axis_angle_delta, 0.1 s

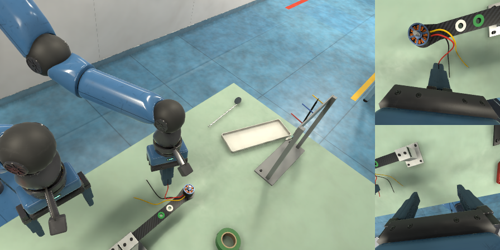R 552 64 142, 4 3 -100, -24 -97 -4, 94. L 632 312 46, 14 -7 -99, -56 -83 -2, 1. Camera 833 -29 726, -30 59 -75, 80 59 14

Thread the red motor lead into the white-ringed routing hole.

right position: -0.1 0.0 0.0; rotation: -0.02 -0.97 -0.23 0.1
left position: 0.4 -0.4 2.3; rotation: -0.47 -0.82 0.33 9.0; gripper: 0.0
